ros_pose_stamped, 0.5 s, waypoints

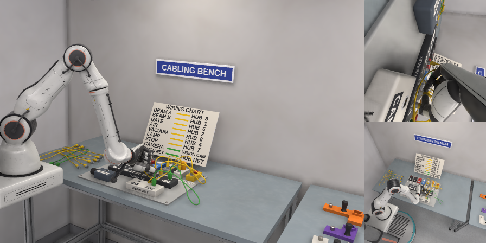R 554 -321 57, 67 -57 -47, 65 76 -1, 0, tips 22 52 154, 27 80 157, 9 64 89, -14 61 79, -31 60 72. Base. Camera -794 -1199 671, 85 47 -22, 50 -87 6
pose: {position: {x: 0.5541, y: -0.3214, z: 0.0565}, orientation: {x: 0.294, y: 0.805, z: -0.180, w: 0.483}}
gripper: {position: 0.0000}
thumb: {thumb_x: 0.0220, thumb_y: 0.0518, thumb_z: 0.1543}
index: {index_x: 0.0267, index_y: 0.0805, index_z: 0.1573}
middle: {middle_x: 0.0093, middle_y: 0.0644, middle_z: 0.0885}
ring: {ring_x: -0.0141, ring_y: 0.0611, ring_z: 0.0791}
little: {little_x: -0.0312, little_y: 0.0600, little_z: 0.0716}
base: {forward: 0.0000, left: 0.0000, turn_left: 0.000}

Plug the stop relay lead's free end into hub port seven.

pose: {position: {x: 0.5533, y: -0.3220, z: 0.0471}, orientation: {x: 0.293, y: 0.806, z: -0.181, w: 0.481}}
thumb: {thumb_x: 0.0276, thumb_y: 0.0748, thumb_z: 0.1424}
index: {index_x: 0.0306, index_y: 0.0575, index_z: 0.1434}
middle: {middle_x: 0.0094, middle_y: 0.0644, middle_z: 0.0886}
ring: {ring_x: -0.0145, ring_y: 0.0612, ring_z: 0.0788}
little: {little_x: -0.0305, little_y: 0.0598, little_z: 0.0715}
base: {forward: -0.0001, left: -0.0001, turn_left: 0.000}
